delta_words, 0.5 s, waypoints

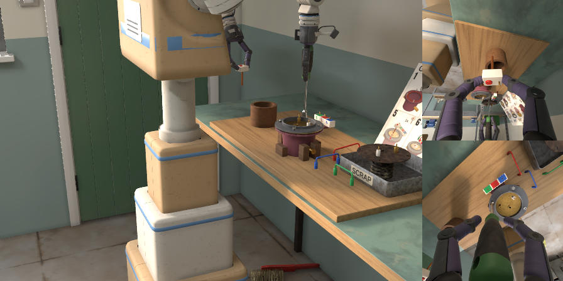R 286 342 1539, 0 100 0, -27 0 -96, 40, tips 0 -29 146, 0 28 147. L 105 373 1842, 29 88 -39, 80 0 60, 31, tips 0 24 146, 0 -23 146. Base. Camera 591, 0 34 94, 100 1 0

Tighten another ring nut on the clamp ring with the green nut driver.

R right 0 ccw 67 close 10t500505500i500495500 L right 0 tipaway 0 close 15t500489496i500516494 B500499500
